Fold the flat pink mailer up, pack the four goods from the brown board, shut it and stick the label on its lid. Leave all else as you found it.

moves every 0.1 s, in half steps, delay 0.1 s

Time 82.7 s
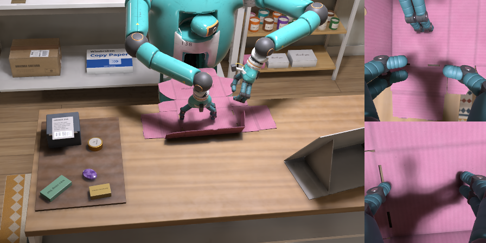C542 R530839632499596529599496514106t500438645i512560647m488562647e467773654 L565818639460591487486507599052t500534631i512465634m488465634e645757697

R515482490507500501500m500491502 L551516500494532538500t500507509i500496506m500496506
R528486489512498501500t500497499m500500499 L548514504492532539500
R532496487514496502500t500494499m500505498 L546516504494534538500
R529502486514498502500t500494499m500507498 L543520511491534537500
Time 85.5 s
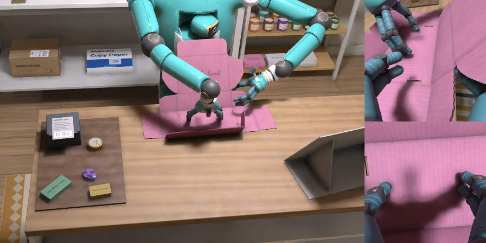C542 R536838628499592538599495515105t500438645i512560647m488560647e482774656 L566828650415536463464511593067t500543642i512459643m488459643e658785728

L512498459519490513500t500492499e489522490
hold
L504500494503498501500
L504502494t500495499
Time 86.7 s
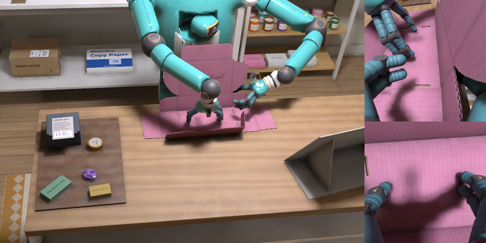C542 R536838628498592538599496515105t500438646i512560647m488560647e483774656 L563829647412544483491519598060t500543642i512466634m488466635e653788717

L494516516474546479500t500470491i500517496m500517496
L506518517474546482500t500478492e490496474
L517518521472546487500t500489491i500513491m500513491e493496481
L527516520472548489500t500517493i500488498m500488498
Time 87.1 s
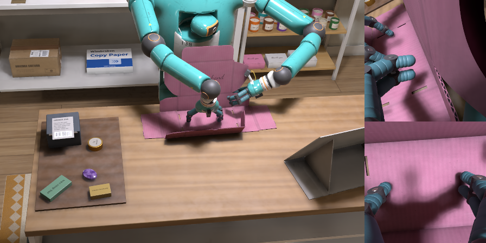C542 R536838628498592538599496515105t500438645i512560647m488560647e483774656 L562832653417555502526536590018t500517635i512482632m488482632e651787712

L531508518472548491500t500524493
Rm500506499 L530504517470548492500t500524496i500484503
L525496506470548492500t500515497
L520486486472544489500t500508500
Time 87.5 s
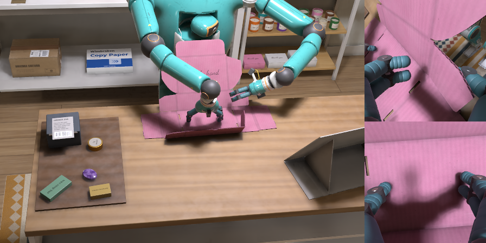C542 R536838628498592538599496515105t500438645i512560647m488560647e483774656 L568833657424562517556551565052t500539628i512470630m488470630e650786710

L508478470477538484500t500503502i500499500
L495478462483534479500t500498502
L472478460491526471500t500494501
Rm500506500 L451482463495518467500t500492501
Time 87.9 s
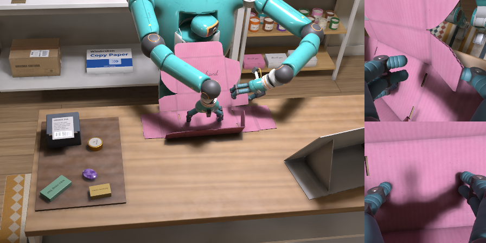C542 R536838629498592538599496515105t500438645i512560647m488560646e483774656 L569830653436572525575552541059t500545630i512468631m488469630e645783702

L435488480499514470500t500492501e435468429
L428500497503512474500t500492501e435476438
L426514508502510477500t500493501
L433530517503510479500t500494501
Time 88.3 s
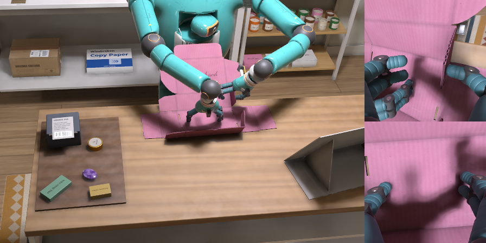C542 R536838628498592538599496515105t500438645i512560647m488560646e483774656 L555827649459585532590532530050t500536631i512468631m488469630e628777684

L442542523504508480500t500496501
L455548522504506485500t500497501
Rm500507500 L476532514503504492500
hold
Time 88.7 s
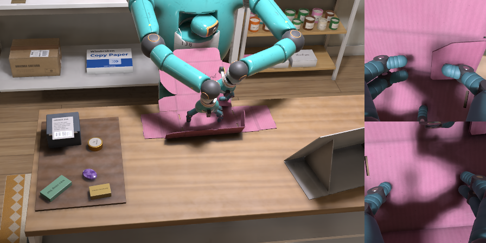C542 R536838628498592538599496515105t500438645i512560647m488561647e483774656 L544836654472589536595519525045t500531632i512468631m488469630e619779679

L501504497500500500500t500501500
hold
Rm500507499 Lt500502500
Lt500502500
Rt500498500 Lt500503500
hold
L502502499
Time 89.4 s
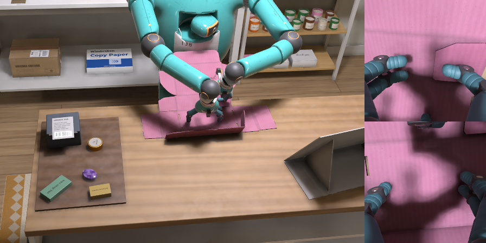C542 R536838628498592538599495515105t500439645i512560647m488561647e482774656 L544836654473589536595519525047t500533632i512468631m488469630e619779679

Lt500502500
L502502499
hold
Rm500507498 Lt500501500
Rt500499500i500499500 Li500499502m500498502
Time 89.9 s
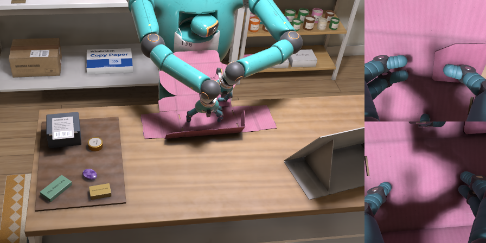C542 R536838629498592538599496515106t500438645i512560647m488562647e483774656 L544836655473589536595519525048t500534631i512468631m488469630e619779679

R497518504t500509501i500491500m500492500 L508482494496498506500t500505509i500490513m500490513
R497498504t500513500i500488500m500486501 L520448491492494515500t500519517i500483516m500483516
R487468504i500488500m500485501 L527422483490490520500t500526515i500486511m500486512
R470432501i500488496m500485501e453460489 L526410476489490523500i500489505m500490505e549466528
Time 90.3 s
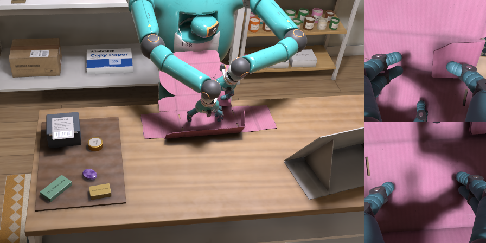C542 R536836629497592539599497515086t500448645i512550647m488553646e480773655 L548827652464588530592529528081t500551647i512453645m488453645e627776682

R456418496502506499500t500504500i500488491m500487495e447452490 L520416468492492521500t500505500i500495501m500495501e531466518
R450428493504514500500t500503500i500487486m500488491e450462493 L513430463497496512500
R450444484508526503500t500505499i500494492m500487485 L505462455506504495500t500494497
R450454473509540505500t500508494i500496493m500495493 L496494449516512473500t500496498
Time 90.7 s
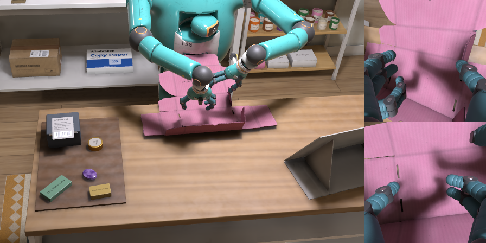C542 R527821628500592540600496508068t500452645i512535636m488538640e471766653 L551811646454585525588538529091t500556647i512448647m488449646e630771684

R450466469512546506500t500510491i500497496m500496493 L488516448521518461500
R450468469512546506500t500511488m500498497 L489520450520520459500
R458474471509546505500t500504494m500498497 L492532464517516465500
R467488473509548505500t500502496 L494560487508508480500
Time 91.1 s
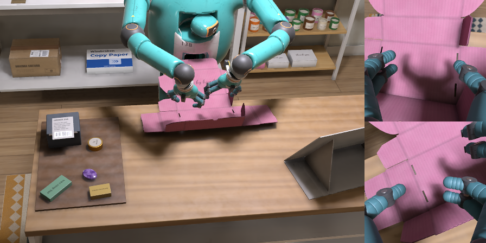C542 R517812621511589545597501475050t500465635i512532631m488532631e464762653 L550813635481589542597511521088t500553646i512448646m488448646e608765672

R476502474510550506500t500501497 L495584503
R480506472510550506500t500504498i500498499m500498499 L497594508
R482504471510548506500t500509499i500493498m500492498 L496584506
R480506472510548506500t500501499i500501500m500501500e485500501 L496572506e495532503
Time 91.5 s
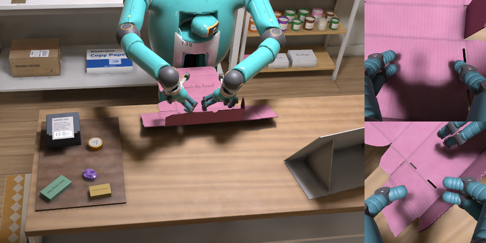C542 R511811614525586544579508439044t500468631i512529630m488530630e459763653 L549832636487589544598505519088t500553645i512448646m488448646e599774671

R482508471509550505500t500499498m500502501e483498501 L497558504e495522503
R484506470509550505500i500504501m500504501 L499544503
R485512468509548505500 L499532503
R483530464510548506500 L502532504
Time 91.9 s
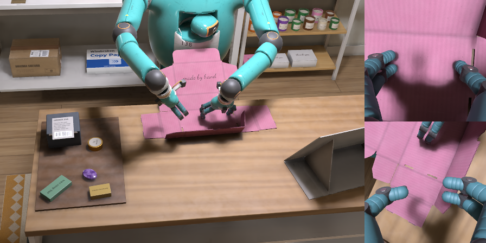C542 R508812608537585538551516415047t500468629i512531630m488531631e456763654 L548838636488589543598504520089t500555645i512448646m488448646e597776671

R484544461510550506500 Lm500499501
R484552457510550506500
R486544462507540505500
R494522478 Lt500498502m500499502
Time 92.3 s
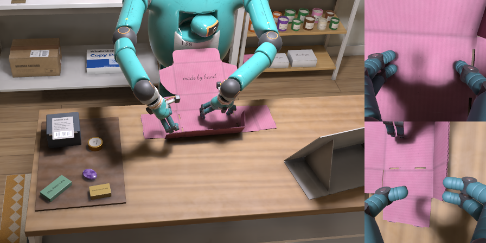C542 R505822600545584530519524405047t500468629i512531630m488531631e457768654 L548838636488589544598504520089t500554645i512448646m488448645e597776671

hold
hold
R500500496500500500500 L502532504
Lt500498501
Lm500498502
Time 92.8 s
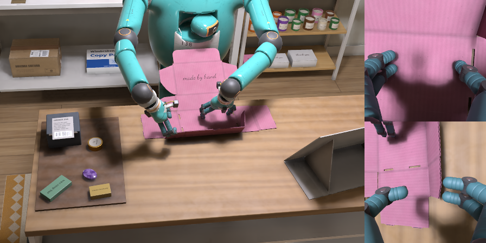C542 R504823600545584529517524404047t500468629i512531630m488531631e457769654 L548838636488589543598504520089t500554645i512448646m488448646e597776671

R503498496 Lt500497501
R501502497
R501536502
R498574510 Lm500498501
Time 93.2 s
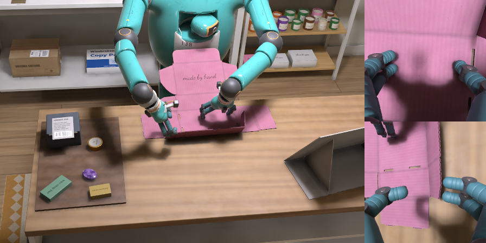C542 R504823600545584529517524404047t500468629i512531630m488531631e456770654 L548838636487589543598504520088t500554645i512448646m488448647e598776671

R497578517
R496552520
R494522529494500501500e429502514
R493498541489500501500 Lt500497501
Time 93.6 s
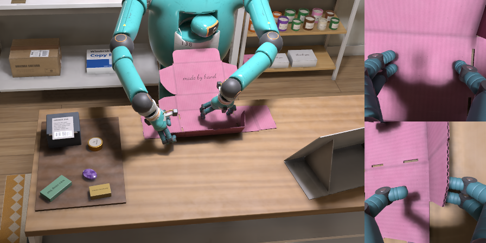C542 R504837604545584529517524404047t500468629i512532630m488531631e447776656 L548838636487589543598504520088t500554645i512448646m488448647e598776671

R497486550489500501500 Lm500498500
R510484557488500499500
R523484558487498500500 Lm500497500
R534488557487498502500i500497499
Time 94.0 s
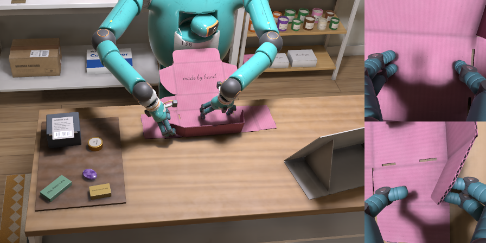C542 R504835614545587522516516403048t500468629i512534631m488531631e433773661 L548838636488589543598504520088t500554645i512448646m488448647e598776671

R546496549487498502500
R553504541487498502500e499486498
R559510525487498504500i500498500
R563516506485500505500
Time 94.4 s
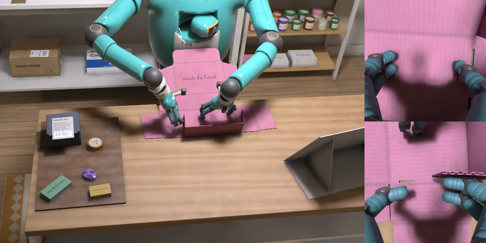C542 R514834626543589512517505402047t500468629i512531630m488531631e429770662 L548838636488589543598504520088t500554645i512448646m488448646e597776671

R561524489485500505500
R555530472485500505500
R538528469487500504500 Lt500497501
R517514481i500501501
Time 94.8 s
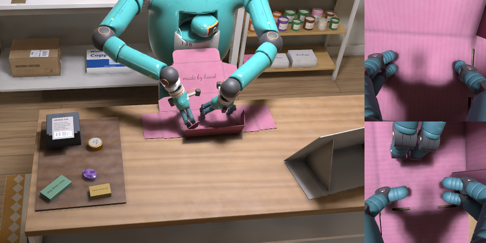C542 R526839623540592502517495402046t500467629i512530630m488531631e439772658 L548838636488589543598504520088t500553645i512448646m488448646e597776671

R496492500
R479466517
R467446524i500501500
R463434524i500501500
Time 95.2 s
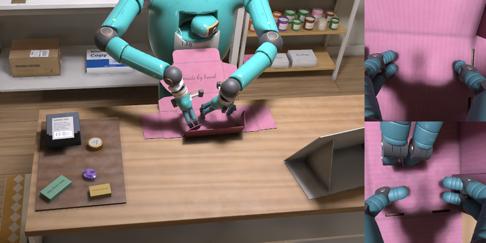C542 R524835625539592500517492402047t500467629i512531631m488531631e434768660 L548838636488589543598504520088t500553645i512448646m488448646e597776671

R463428520
R464426517e460452519
R462444509499490494500 Lm500497501
R455478495496472487500
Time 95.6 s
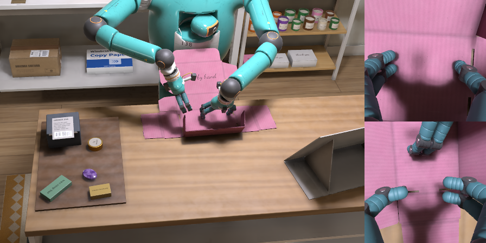C542 R516819629540592500518492402047t500467629i512531631m488531631e425760664 L548838636488589543598504520088t500553645i512448646m488448646e597776671

R451504486493460481500
R449510482490456478500
R449508482490456478500
R448508485490456478500
